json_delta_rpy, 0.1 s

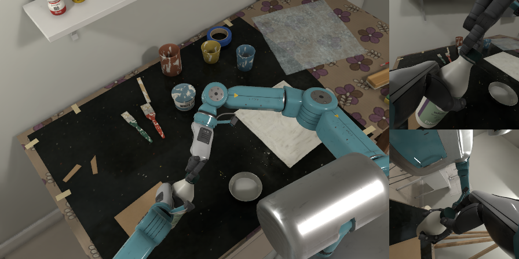R 477 43 277, 1 56 -83, -73 57 37, 10, tips 31 32 123, 14 69 125, 6 45 63. L 464 74 177, -12 -59 -80, -99 12 6, 45, tips 15 -16 123, 21 -80 126, 4 -70 125. Camera 9 305 1222, 49 -31 -81, -60 -80 -6

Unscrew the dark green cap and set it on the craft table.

{"right": {"rotation": {"roll": -0.2, "pitch": -1.3, "yaw": 1.7}, "grip": 0.00, "thumb": {"thumb_x": -1.1, "thumb_y": -0.1, "thumb_z": -0.1}}, "left": {"grip": 0.31}}
